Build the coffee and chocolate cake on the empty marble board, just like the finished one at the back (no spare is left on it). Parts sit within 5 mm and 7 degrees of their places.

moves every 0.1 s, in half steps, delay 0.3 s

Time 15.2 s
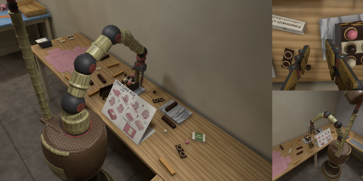C540 R523756582501600500432500573036e472624513

R385500511
R386506506
R387512505501500503500
R387516500
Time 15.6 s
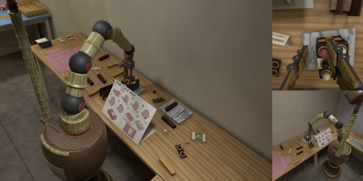C540 R500755586501600500431501573041e460619514

R387518497501500503503
R386520495
R387520493
R388520491
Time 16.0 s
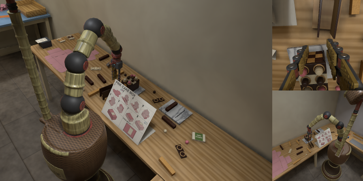C540 R476757588501600500431501573041e450617515

R388520488
R388522484
R392526482
R408546483
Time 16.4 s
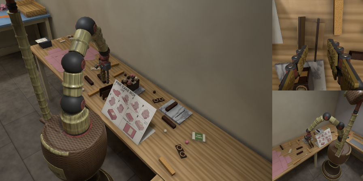C540 R453762587501600500432501573044e439617516

R431566485502498501500
R457568489
R476552493
R490526493
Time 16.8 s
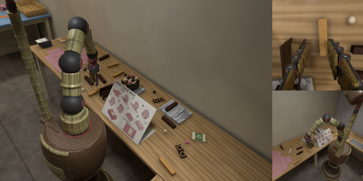C540 R432769585501600500432501573044e429619518

hold
hold
hold
hold
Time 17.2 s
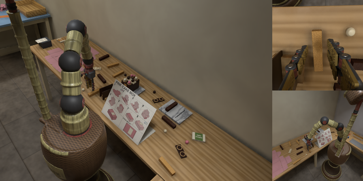C540 R425780584501600500431501572044e425625523

hold
hold
R504498498
hold
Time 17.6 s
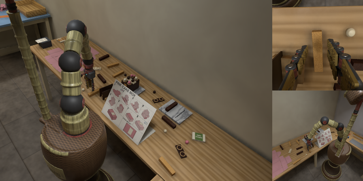C540 R425780583500600500431500572044e425625523

hold
hold
R514510512
R526526522
R532546528
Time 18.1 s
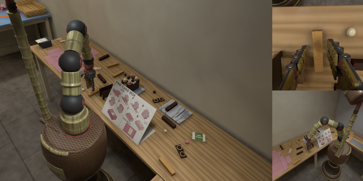C540 R425780583500600500431500572044e425625523

R525554524
R514550512500500500500
R506534502
R502516497
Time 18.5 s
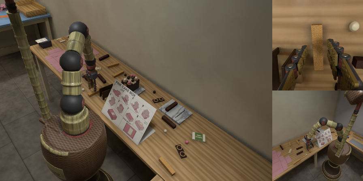C540 R429786587500600500431500572044e428630528

hold
hold
R499496497500500500483
hold
